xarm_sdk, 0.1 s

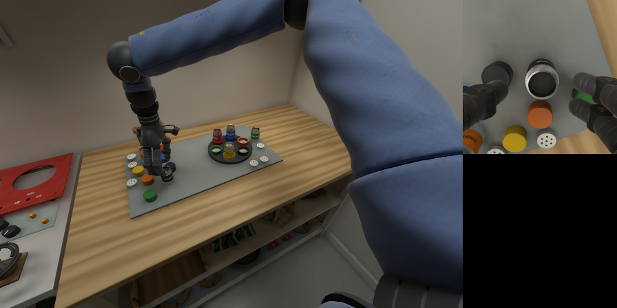R 693 65 971, -1 1 -100, -94 34 1, 67, tips 0 -46 176, 15 44 178, -15 44 178. Base. Camera 138 -29 1433, 73 -23 -64, -30 -95 0
arm.set_servo_cartesian([692.6, 65.2, 970.6, 179.6, 0.2, -110.0])
arm.set_gripper_position(374)
arm.move_thumb(0.0, -45.5, 176.3)
arm.move_index(15.2, 44.1, 177.9)
arm.move_middle(-15.2, 43.7, 177.6)
base.move(0.0, 0.0, 0.0)

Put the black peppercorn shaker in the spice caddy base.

arm.set_servo_cartesian([692.7, 65.5, 959.2, 179.6, 0.2, -110.1])
arm.set_gripper_position(288)
arm.move_thumb(0.0, -35.5, 176.3)
arm.move_index(15.2, 34.1, 177.9)
arm.move_middle(-15.2, 33.7, 177.6)
